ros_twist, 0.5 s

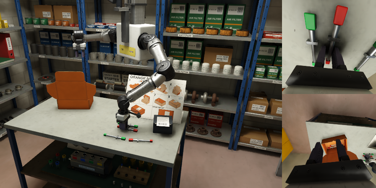R 371 -274 339, 0 0 -100, -71 71 0, 40. L 467 430 15, 0 0 -100, 90 44 0, 22. Base. Camera 1208 1398 759, -62 -68 -39, -74 67 2

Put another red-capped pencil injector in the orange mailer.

right_twist: {linear: {x: 0.000, y: 0.000, z: 0.000}, angular: {x: 0.00, y: 0.00, z: 0.00}}
right_gripper: {position: 0.040}
left_twist: {linear: {x: 0.000, y: 0.000, z: 0.024}, angular: {x: 0.00, y: 0.00, z: 0.00}}
left_gripper: {position: 0.006}
cmd_vel: {linear: {x: 0.000, y: 0.000}, angular: {z: 0.000}}
